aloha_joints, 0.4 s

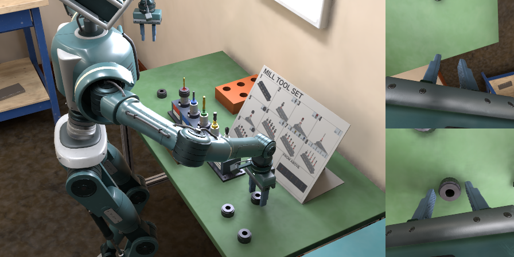R joints 86 55 -113 84 -90 64 -163, 486 -356 844, 0 0 -100, -22 98 0, 58. L joints 114 109 -102 128 -90 103 -88, 258 449 1027, -1 0 -100, -95 30 1, 34. Torso joints 430. Base. Camera 35 -1441 2014, 17 77 -61, 98 -21 0
[1.988, 1.898, -1.787, 2.230, -1.564, 1.801, -1.533, 0.31, 1.503, 0.956, -1.972, 1.468, -1.564, 1.115, -2.843, 0.53, 0.430, 0.000, 0.000, 0.000]

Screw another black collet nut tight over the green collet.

[1.988, 1.898, -1.787, 2.230, -1.564, 1.801, -1.534, 0.31, 1.503, 0.956, -1.972, 1.469, -1.564, 1.115, -2.843, 0.27, 0.430, 0.000, 0.000, 0.000]
